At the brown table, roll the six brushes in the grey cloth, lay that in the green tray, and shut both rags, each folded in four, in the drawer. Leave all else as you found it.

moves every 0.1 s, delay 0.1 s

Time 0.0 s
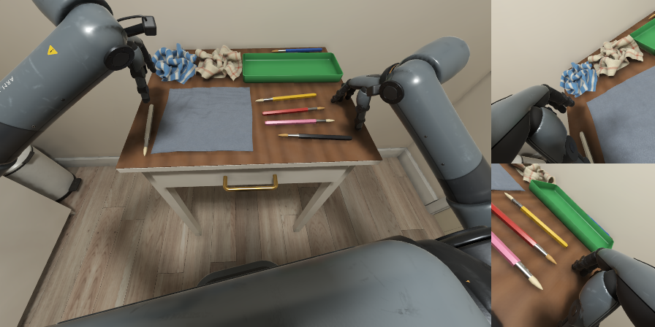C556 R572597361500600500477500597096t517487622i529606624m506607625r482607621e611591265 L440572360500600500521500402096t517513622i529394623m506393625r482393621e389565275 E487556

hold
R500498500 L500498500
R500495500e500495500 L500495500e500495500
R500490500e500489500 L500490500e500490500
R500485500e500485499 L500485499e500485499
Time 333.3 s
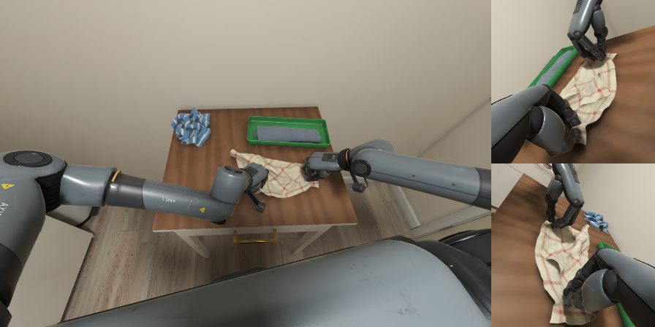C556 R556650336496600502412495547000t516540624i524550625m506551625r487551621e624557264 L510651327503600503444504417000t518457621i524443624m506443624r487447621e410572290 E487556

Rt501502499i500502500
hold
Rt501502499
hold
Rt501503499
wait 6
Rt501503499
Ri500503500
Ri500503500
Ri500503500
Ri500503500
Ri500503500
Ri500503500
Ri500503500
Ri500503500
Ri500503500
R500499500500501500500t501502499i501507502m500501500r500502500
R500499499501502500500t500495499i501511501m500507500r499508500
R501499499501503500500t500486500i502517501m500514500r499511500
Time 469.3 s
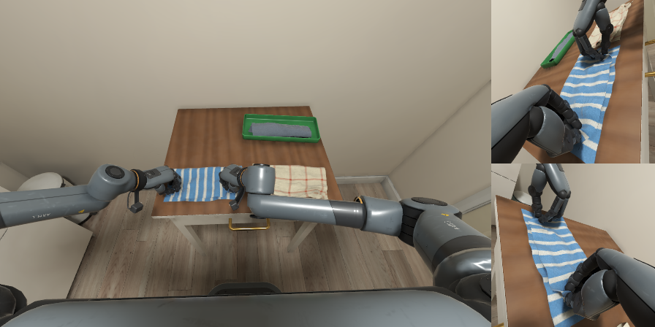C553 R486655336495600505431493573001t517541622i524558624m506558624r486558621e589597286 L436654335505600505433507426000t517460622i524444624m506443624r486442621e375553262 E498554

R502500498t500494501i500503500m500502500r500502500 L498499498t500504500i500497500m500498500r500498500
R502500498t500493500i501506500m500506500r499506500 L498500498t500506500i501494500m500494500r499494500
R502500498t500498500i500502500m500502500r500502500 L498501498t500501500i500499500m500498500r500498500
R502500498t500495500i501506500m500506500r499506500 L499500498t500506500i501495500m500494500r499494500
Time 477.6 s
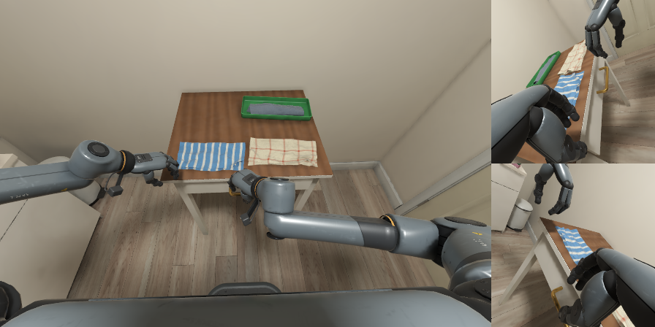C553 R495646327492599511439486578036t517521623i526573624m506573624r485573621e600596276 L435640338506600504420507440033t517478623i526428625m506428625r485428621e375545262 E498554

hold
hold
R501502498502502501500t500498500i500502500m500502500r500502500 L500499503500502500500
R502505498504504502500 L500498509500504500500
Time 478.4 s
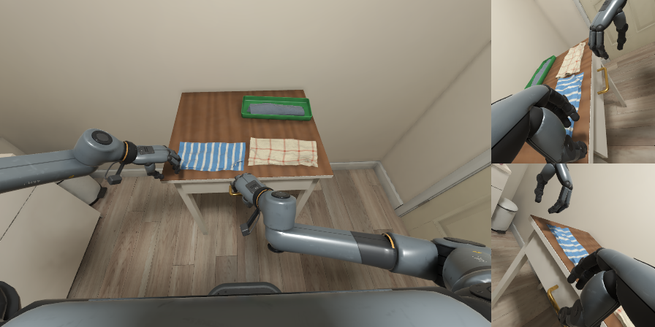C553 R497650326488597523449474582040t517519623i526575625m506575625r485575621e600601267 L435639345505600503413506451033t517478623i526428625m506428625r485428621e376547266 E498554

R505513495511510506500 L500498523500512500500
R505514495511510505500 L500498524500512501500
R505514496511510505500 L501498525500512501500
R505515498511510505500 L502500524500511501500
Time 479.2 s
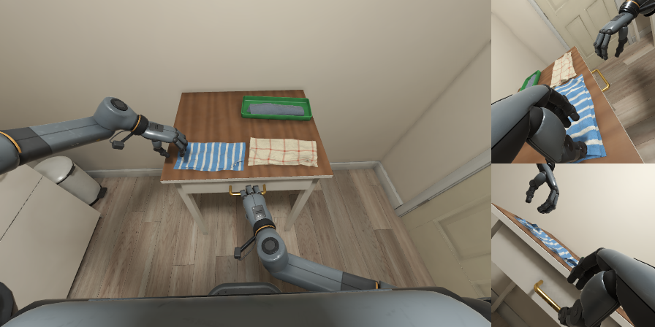C553 R500661326486583554479444580040t517519623i526575625m506575625r485575621e592613245 L436639364505600501402505481033t517478623i526428625m506428625r485428621e388557286 E498554

R503518511512509502500 L504508522500509501500
R503517511511509502500 L504508521500509501500
R502514510509508501500 L503507518500507501500
R501512508508507501500 L502506515500506500500
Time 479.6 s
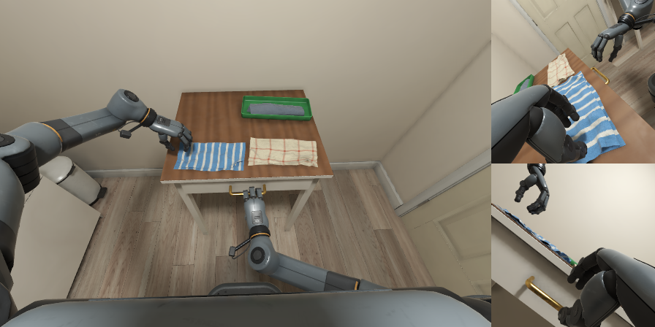C553 R502669332494570571493428570040t517519623i526575625m506575625r485575621e583617246 L437642375504600500400504497033t517478623i526428625m506428625r485428621e400564297 E498554

R501508505506504501500 L501503510500504500500
R501504503503502501500 L501502506501502501500
R501502501501501500500 L500501503501501501500
hold
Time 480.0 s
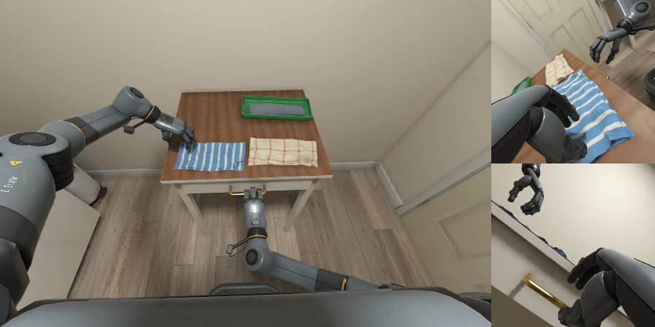C553 R503672334497564577498423564040t517519623i526575625m506575625r485575621e577619249 L438644379504600500400504502033t517478623i526428625m506428625r485428621e410568302 E498554

R500500500
hold
Rt500503500i500498500m500497500r500497500
R500502502t500504500m500499500
R500505505500501500500t501513498i500494499m500497499
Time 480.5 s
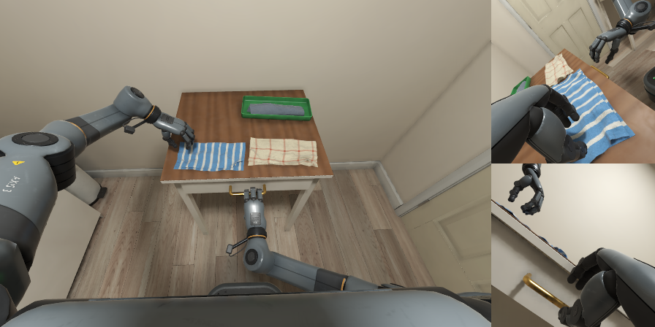C553 R503672334497564577498423564037t517520623i526574625m506574624r485574621e577619249 L438644379503600500400503502033t517478623i526428625m506428625r485428621e411569302 E498554

R500507509t500502500i500499500m500499500
R500509511t501508499i500495500m500496500
R500511512t500494501i500501501m500500501
R500511512
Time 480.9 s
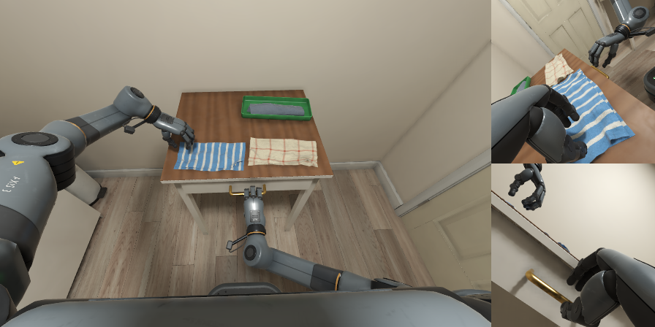C553 R503675338498564577498423564026t517528623i526570624m506571624r485572621e574620252 L438644379503600500400503502033t517478623i526428625m506428625r485428621e411569302 E498554

R500509511m500501500
R499508509
R500505506
R500503504
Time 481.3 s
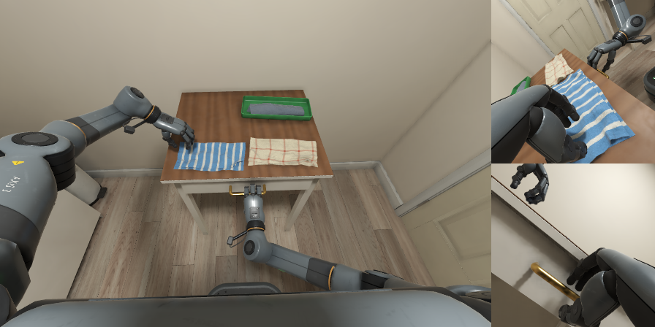C553 R503679343498564577498423564033t517522624i526572625m506572625r485572621e570620255 L438644379503600500400503502033t517478623i526428625m506428625r485428621e411569302 E498554

hold
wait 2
Rt500506500i499494500m500495500r500495500
hold
Ri499493500m500495500r500495500
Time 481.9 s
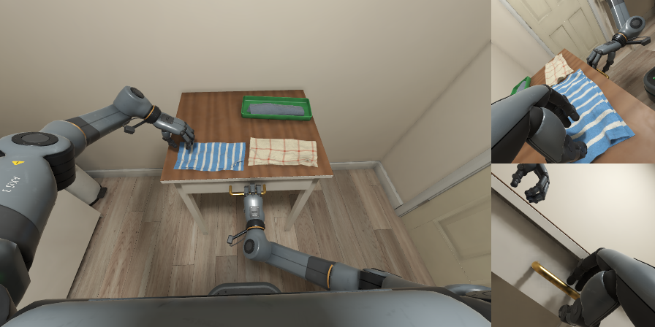C553 R503680344498564577498423564031t517523624i526570625m506571625r485571621e570620256 L438644379503600500400503502033t517478623i526428625m506428625r485428621e411569302 E498554

Rt500504500i499493500m500495500r500495500
Rt500504500i499493500m500495500r500495500
Rt500504500i499493499m500495500r500495500
Rt500504500i499493499m500495500r500495500
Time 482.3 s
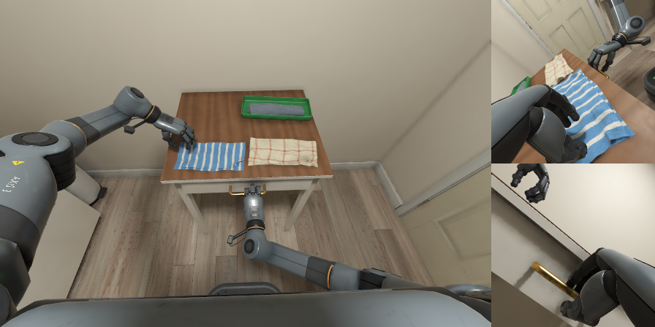C553 R503680344498564577498423564017t517529624i525561625m506564625r486564621e570620256 L438644379503600500400503502033t517478623i526428625m506428625r485428621e411569302 E498554

Rt500504500i500498499m500495500r500494500
Rt499505500m500495500r500500499
Rt499505500m500500499r500501499
Rt500505500m500501499
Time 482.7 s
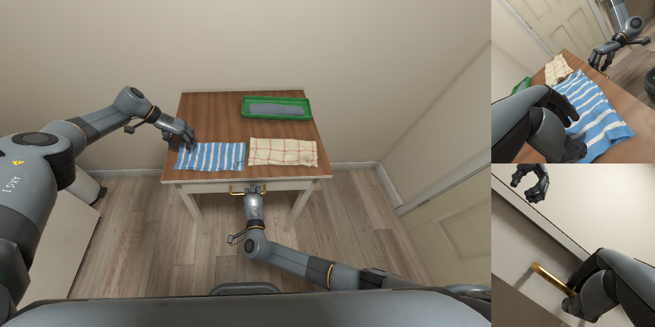C553 R503680344498564577498423564008t517534624i525559625m506559625r486561622e570620256 L438644379503600500400503502033t517478623i526428625m506428625r485428621e411569302 E498554

Ri500499500
Rt501510496i499493498m500494498r500498500
Rt503521491i499486495m500490497r500497499
Rt504529485i498481492m500487495r500495498
Rt504528486m500489495r500494498
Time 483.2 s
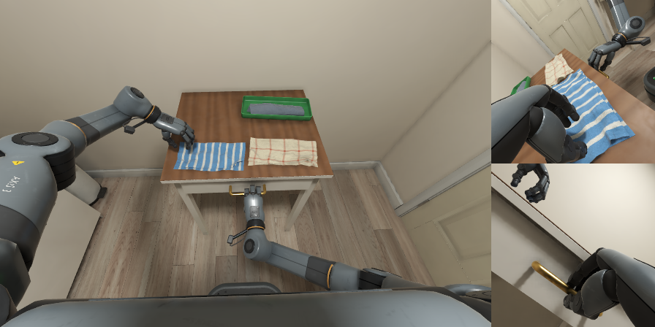C553 R503680344498564577498423564003t517539623i524558625m506559625r486562621e570620256 L438644379503600500400503502033t517478623i526428625m506428625r485428621e411569302 E498554

Rm500489495r500495498
Rt504525488
Rm500492496
hold
hold
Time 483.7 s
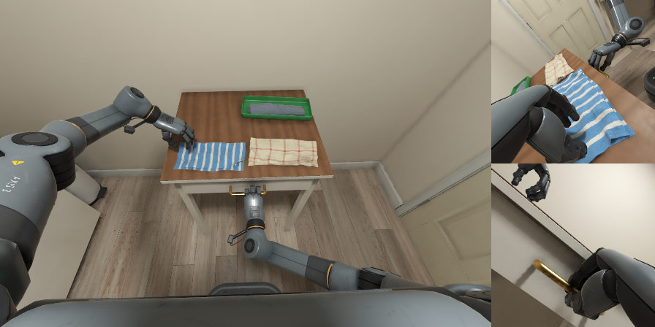C553 R503681344498565576498424565000t517542622i524556624m506556624r486561620e569620256 L438644379503600500400503502033t517478623i526428625m506428625r485428621e411569301 E498554

R499496495t504526487r500497499
R499496494
R500496491
R500496489
R500497487
R500497486
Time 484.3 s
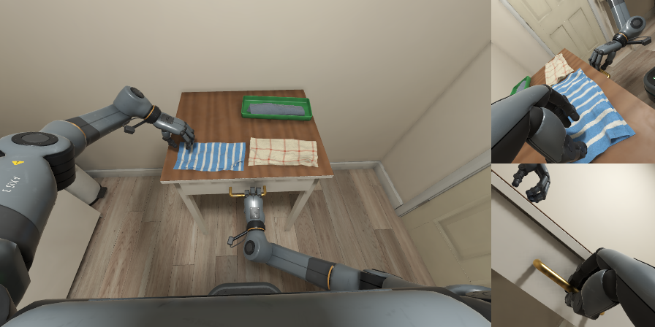C553 R503681342498565576498424565000t516542622i524556624m506556624r486561620e570620255 L438644379503600500400503502033t517478623i526428625m506428625r485428621e411569301 E498554

R500497486
R500497486
R500497486
R500497486500500500500
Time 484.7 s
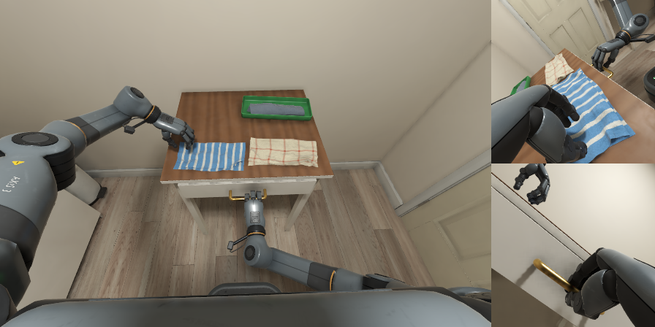C553 R503681338498565576498424565000t516543622i524556624m506556624r486561620e571620253 L438644379503600500400503502033t517478623i526428625m506428625r485428621e411569301 E498554

R500497487
R500497488
R500497490
R500497492
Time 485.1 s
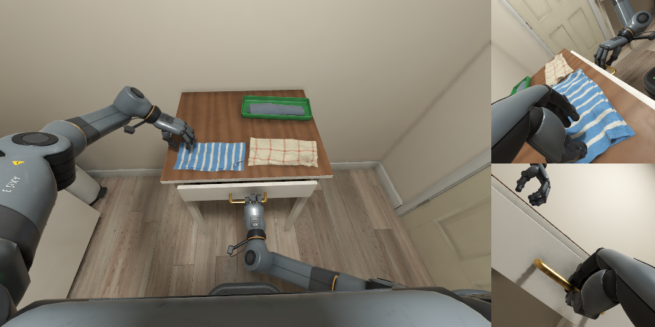C553 R503681335498565576498424565000t516543621i524556624m506556624r486561620e572620251 L438644379503600500400503502033t517478623i526428625m506428625r485428621e411569302 E498554

R500497493
hold
hold
hold
R500496493
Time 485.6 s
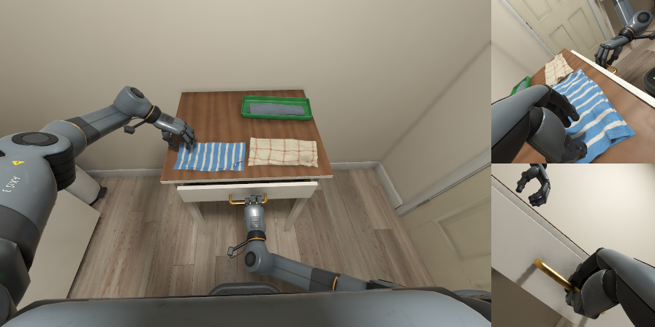C553 R503681334498565576498424565000t516544621i524556624m506555624r486561620e572620250 L438644379503600500400503502033t517478623i526428625m506428625r485428621e411569301 E498554

R500496491
R500496487
R500496483
R500496480
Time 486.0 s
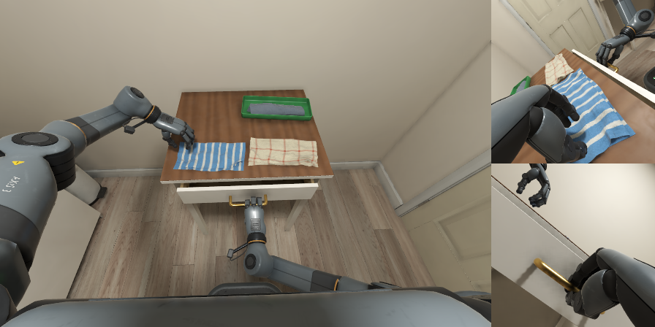C553 R503681332498565576498424565000t516544621i524556624m506555624r486561621e573620249 L438644379503600500400503502033t517478623i526428625m506428625r485428621e411569301 E498554

R500496478
R500496477
R500496478
R500496478
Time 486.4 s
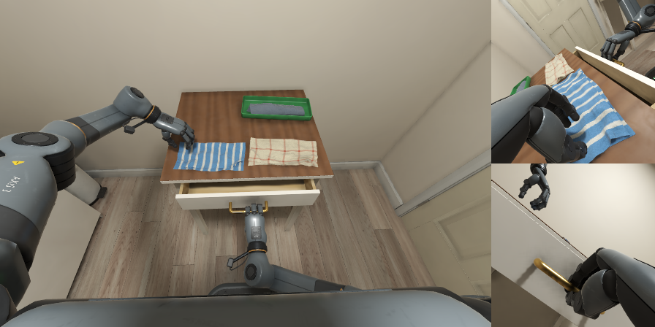C553 R504681325498565576498424565000t516544621i524556624m506555624r486561621e574620245 L438644379503600500400503502033t517478623i526428625m506428625r485428621e411569301 E498554

R500496478
R500496478
R500496477
R500496477
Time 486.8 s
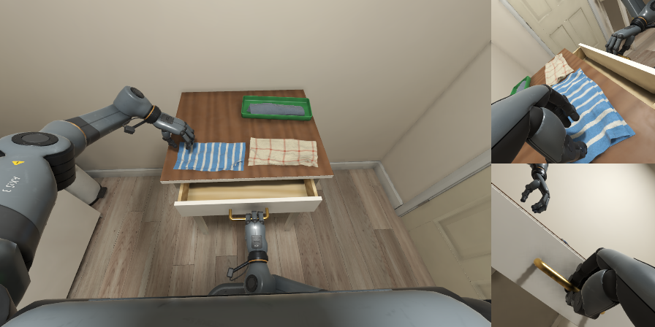C553 R504681317498565576498424565000t516544621i524556624m506555624r486561621e576620242 L438644379503600500400503502033t517478623i526428625m506428625r485428621e411569301 E498554

R500496478
R500496478
R500496478
R500496477
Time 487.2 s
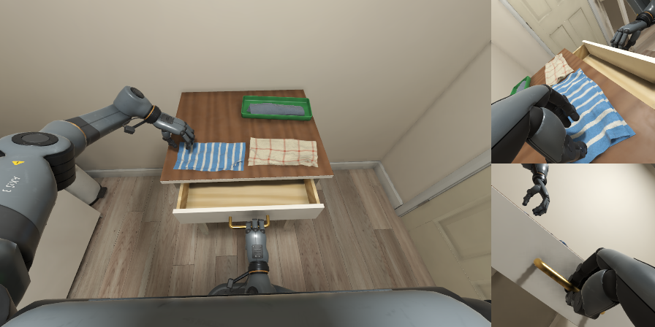C553 R504681310498565576498424565000t516544621i524556624m506555624r486561621e577620238 L438644379503600500400503502033t517478623i526428625m506428625r485428621e411569301 E498554

R499496477501499500500
R499496478
R499496478
R499496477
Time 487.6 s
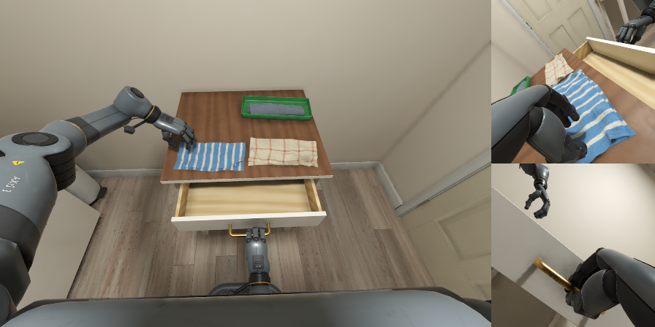C553 R504681303497565576498424565000t516544621i524556624m506555624r486561620e578619234 L438644379503600500400503502033t517478623i526428625m506428625r485428621e411569301 E498554

R499495477
R499495478
R499496481
R499496485
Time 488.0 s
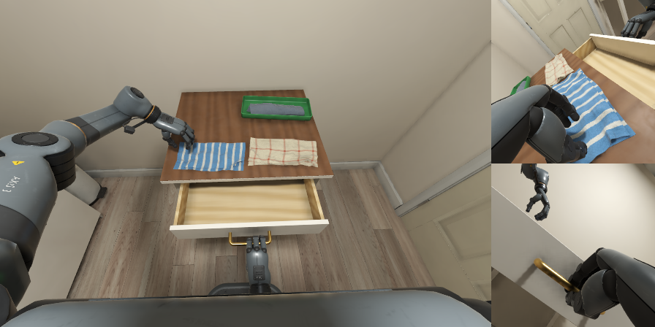C553 R505681296498565576498424565000t516543621i524556624m506555624r486561620e578619231 L438644379503600500400503502033t517478623i526428625m506428625r485428621e411569301 E498554

R499495488
R499495491
hold
hold
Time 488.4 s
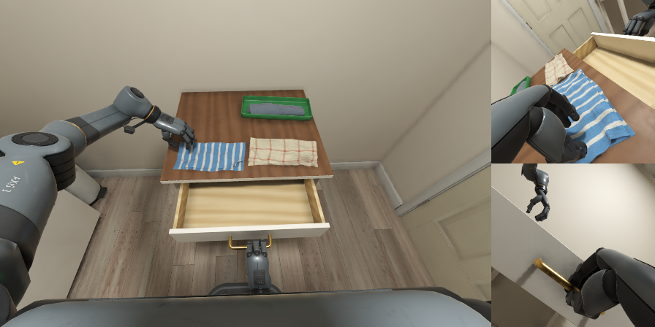C553 R505681293497565576498424565000t516543621i524556624m506555624r486561620e579618230 L438644379503600500400503502033t517478623i526428625m506428625r485428621e411569301 E498554

R498496494
R498496492
R499495490
R499495488
R498496489
R498496489
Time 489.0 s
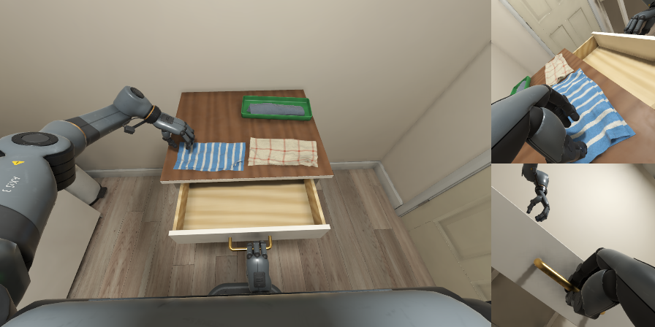C553 R505681292497565576498424565000t516543621i524556624m506555624r486561620e579618229 L438644379503600500400503502033t517478623i526428625m506428625r485428621e411569301 E498554

R499495488
R499496488
R498496489
R498496488
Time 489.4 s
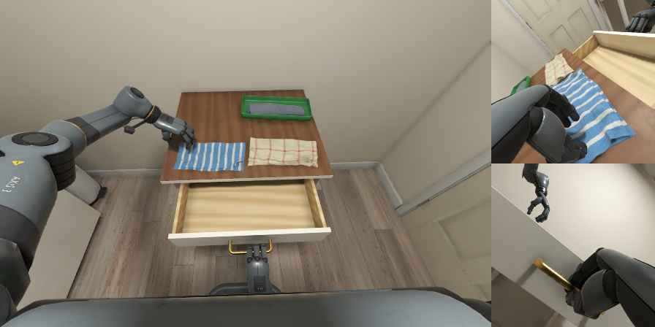C553 R505681289497565576498424565000t516544621i524556624m506555624r486561620e579618228 L438644379503600500400503502033t517478623i526428625m506428625r485428621e411569301 E498554

R499496488
R499496488
R498496488
R498496488
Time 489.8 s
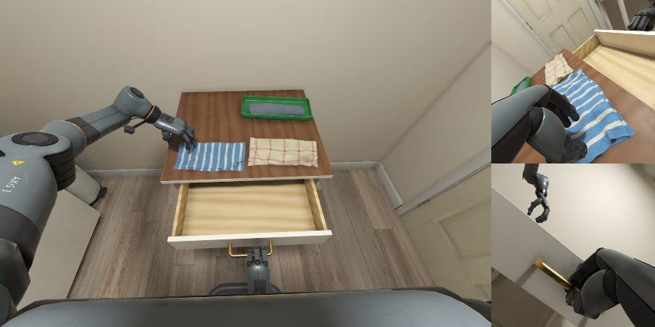C553 R505681287497565576498424565000t516544621i524556624m506555624r486561620e579618227 L438644379503600500400503502033t517478623i526428625m506428625r485428621e411569302 E498554

R499496489
R499496489
R498496488
R498496488
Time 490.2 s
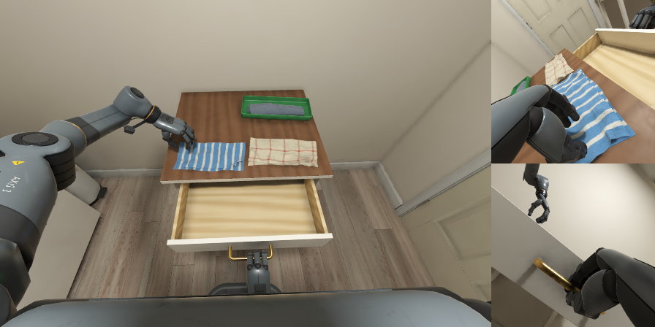C553 R505681284497565576498424565000t516544621i524556624m506555624r486561620e579618226 L438644379503600500400503502033t517478623i526428625m506428625r485428621e411569302 E498554

R499496488
R499496488
R498496489
R498496489
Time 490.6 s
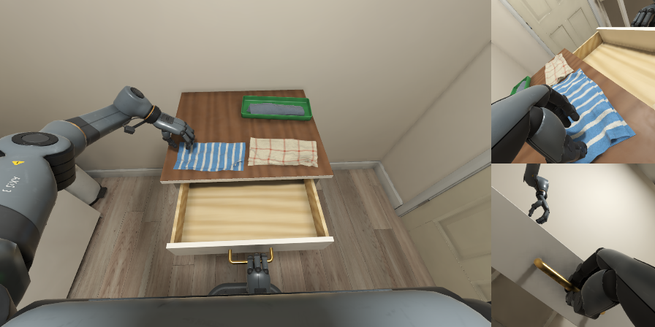C553 R505681282497565576498424565000t516544621i524556624m506555624r486561620e579617224 L438644379503600500400503502033t517478623i526428625m506428625r485428621e411569302 E498554

R498496488
R498496488
R498496488
R498496488
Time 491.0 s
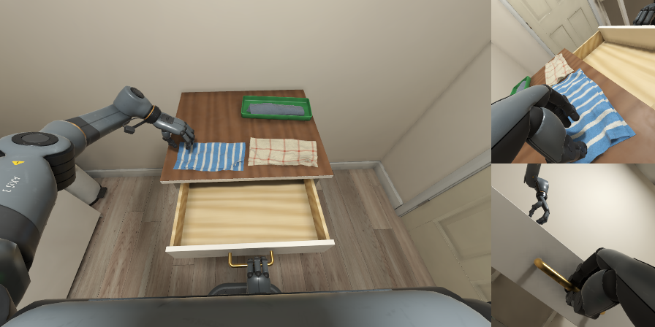C553 R505681279498565576498424565000t516544621i524556624m506555624r486561620e579617223 L438644379503600500400503502033t517478623i526428625m506428625r485428621e411569302 E498554

R498496488
R498496488
R498496489
R498496490
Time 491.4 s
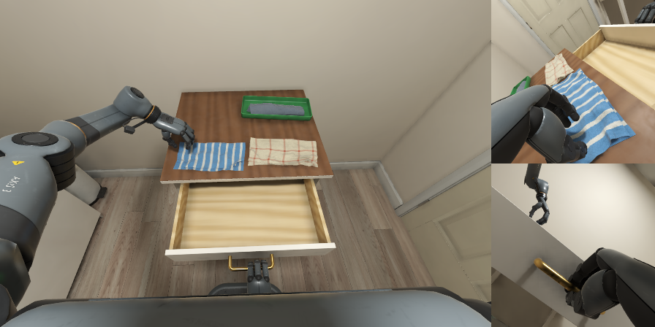C553 R506681277498565576498424565000t516544621i524556624m506555624r486561620e579617222 L438644379503600500400503502033t517478623i526428625m506428625r485428621e411569302 E498554

hold
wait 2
R498496495t503516493i499490496m500495498r500498499
R498496496t501504498i500497499m500499499r500499500
Rt500499500i500501500m500501500r500501500
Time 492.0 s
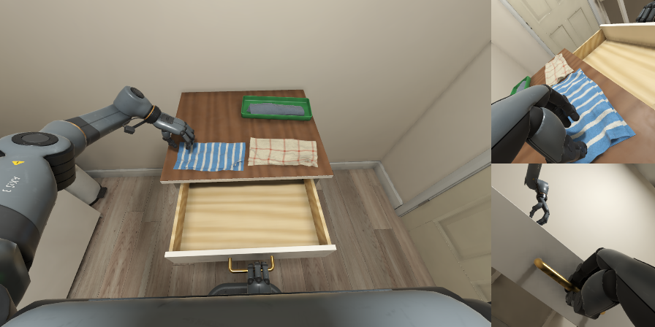C553 R506681276497565576498424565000t516543621i524557624m506555624r486561621e579617222 L438644379503600500400503502033t517478623i526428625m506428625r485428621e411569302 E498554

Rt500499500i500501500m500501500r500501500
Rt500499500i500501500m500502500r500502500
Rt500499499i500501499m500501499r500502500
Rt500493500i501506499m500506499r499506500
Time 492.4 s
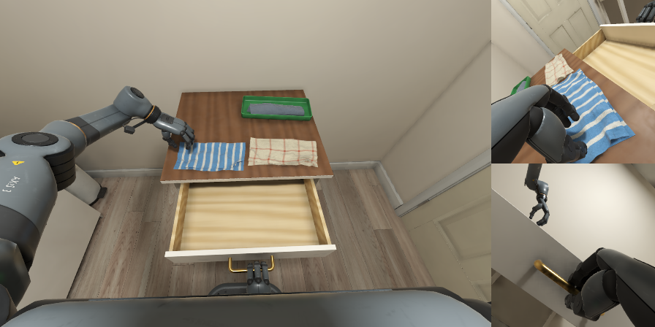C553 R505681275497565576498424565004t516540622i525560625m506559625r486564621e579617222 L438644379503600500400503502033t517478623i526428625m506428625r485428621e411569302 E498554

R500499499t501483501i501513500m500511499r499511500
Rt501482502i501515500m500514499r499510500
R500499499t501489501i501507500m500509500r500505500
R500495495i500501500m500502500r500499500
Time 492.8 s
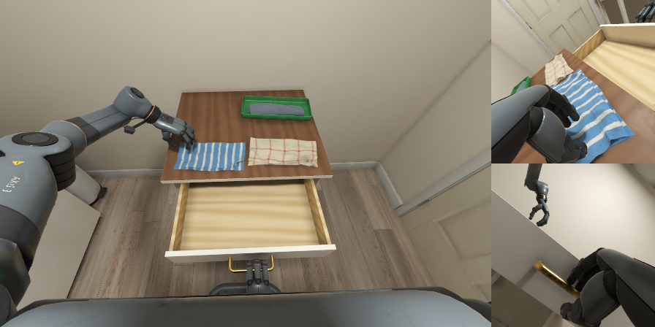C553 R505680275497565576498424565033t517523623i526574624m506572624r485575621e579617222 L438644379503600500400503502033t517478623i526428625m506428625r485428621e411569302 E498554

R501488490i500498500
R505478489497498500500r500498500 L500499500
R509468491492495499500
R513462497489492499500
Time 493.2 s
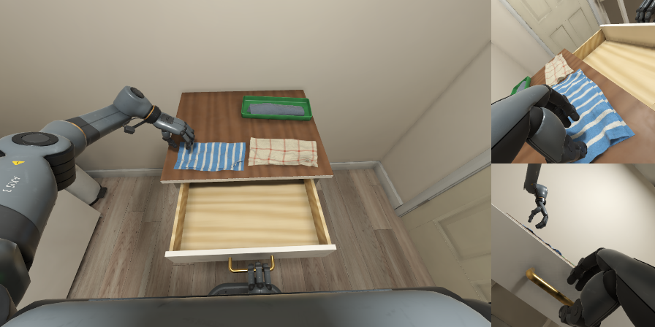C553 R507673271496568574496426567035t517521623i526573624m506572624r485573621e583614220 L438644379503600500400503502033t517478623i526428625m506428625r485428621e411569302 E498554

R516460503488491499500t500499500m500501500r500501500
R518463510489490498500
R519468515490488497500
R520473521491487497500
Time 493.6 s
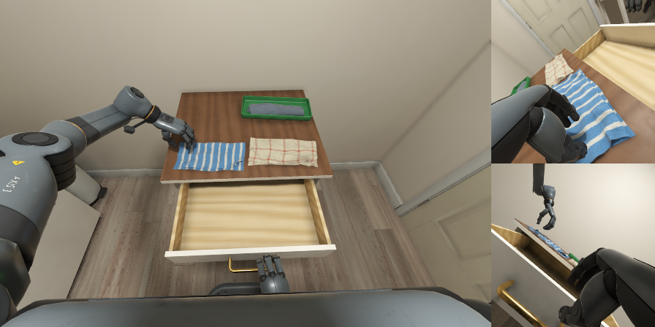C553 R513658273488580559483440578036t517521623i526573624m506573624r485573621e603602221 L438644379503600500400503502033t517478623i526428625m506428625r485428621e411569302 E498554

R521476524492487497500
R521478526492487496500
R521479526492487496500
R521479526491487496500
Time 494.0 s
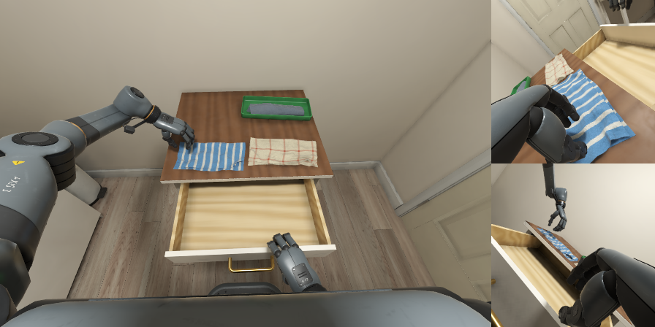C553 R522648283483588544464453580036t517520623i526573624m506573624r485573621e619584231 L438644379503600500400503502033t517478623i526428625m506428625r485428621e411569302 E498554

R521480526491487496500
R521482528492487496500
R521484531492487496500
R520487535494487496500
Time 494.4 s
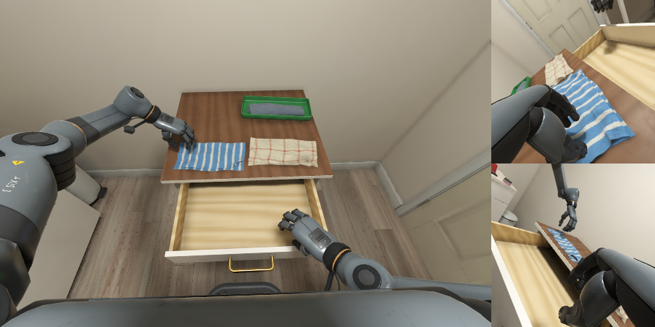C553 R532640294481594528445466577036t517520623i526573624m506573624r485573621e627560242 L438644379503600500400503502033t517478623i526428625m506428625r485428621e411569302 E498554

R519489538496487496500
R519492540497486495500
R518494542497486495500
R519496543497487495500e501514504
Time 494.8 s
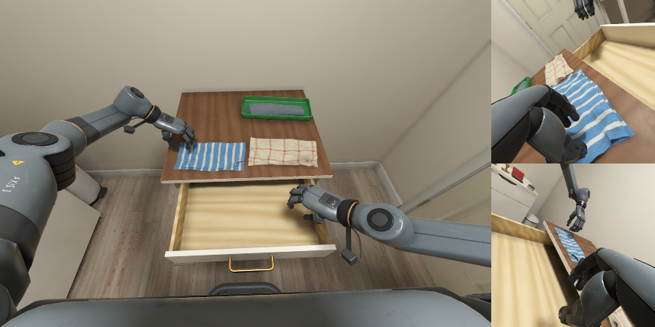C553 R540636311484597518428476565036t517520623i526573624m506573624r485573621e628545249 L438644379503600500400503502033t517478623i526428625m506428625r485428621e411569302 E498554

R520496542496487495500e500523506
R520495541496487495500e498524512
R519494542497487495500
R518496542497487495500
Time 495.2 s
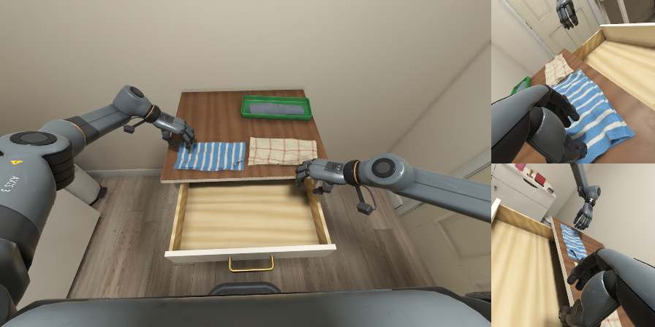C553 R548634327487599511416483552036t517520623i526573624m506573624r485573621e627553252 L438643379503600500400503502033t517478623i526428625m506428625r485428621e410568302 E498554

R516499542496487496500
R515501542497488496500
R514504542498489496500
R512507542499490497500
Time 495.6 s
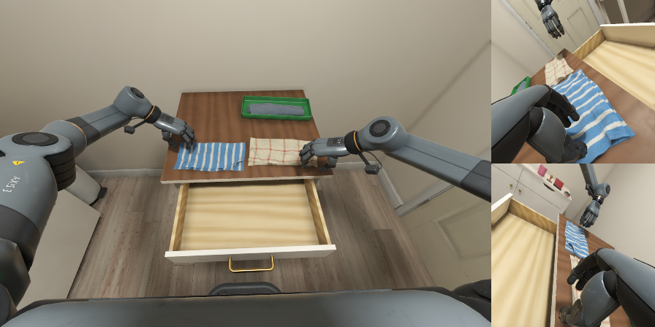C553 R556634345492600504407491536036t517520623i526573624m506573624r485573621e623564265 L438644379503600500400503502033t517478623i526428625m506428625r485428621e411569302 E498554

R510510542500491498500
R510512543500491498500
R510513543500491498500
R508511537500493498500
